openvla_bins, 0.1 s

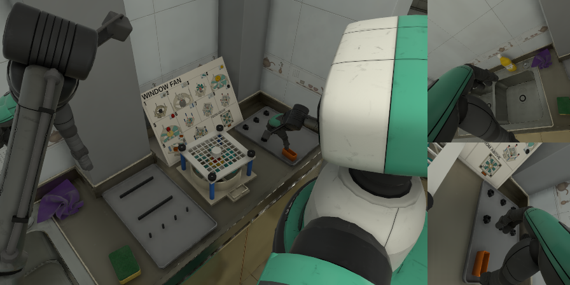R 241 -14 1194, 24 62 75, -43 -63 65, 76, tips 15 2 124, 24 92 125, 6 92 125, -10 40 66, -22 39 60. L -230 8 473, 0 73 69, 87 34 -35, 96, tips 15 12 123, 21 -106 124, 4 -106 125, -13 -107 122, -28 -104 102. Base. Camera 1719, 1 -73 -69

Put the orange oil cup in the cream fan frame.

140 130 140 133 126 115 201 128 128 128 128 128 128 128 128 128 128 128 128 128 128 128 128 128 128 128 128 128 255 128 128 128 128 128 128 128 128 128 128 128 128 128 128 128 128 128 128
